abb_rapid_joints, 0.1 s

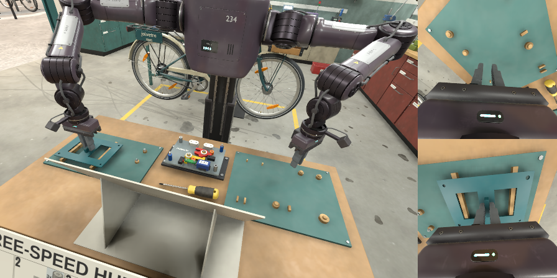R joints 98 64 -124 94 -63 1 -61, 453 -389 33, 0 -1 -100, 0 -100 1, 9. L joints 114 80 -129 123 -75 -5 0, 355 347 96, 0 0 -100, 77 -64 0, 19. Torso joints 805. Base. Camera 908 144 548, -78 -15 -61, -25 97 8
T_ROB_R: MoveAbsJ [98.0,64.2,-124.2,94.0,-63.1,1.3,-60.7], vmax, fine, tool0;
T_ROB_R: g_MoveTo 9.4;
T_ROB_L: MoveAbsJ [114.4,80.5,-128.9,122.5,-75.2,-4.7,0.2], vmax, fine, tool0;
T_ROB_L: g_MoveTo 18.9;
Set_torso [805.5];
Set_base [0.0,0.0,0.0];

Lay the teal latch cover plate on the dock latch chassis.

T_ROB_R: MoveAbsJ [98.3,64.3,-124.0,94.1,-63.5,1.4,-60.6], vmax, fine, tool0;
T_ROB_R: g_MoveTo 0.1;
Set_base [0.1,0.1,0.0];
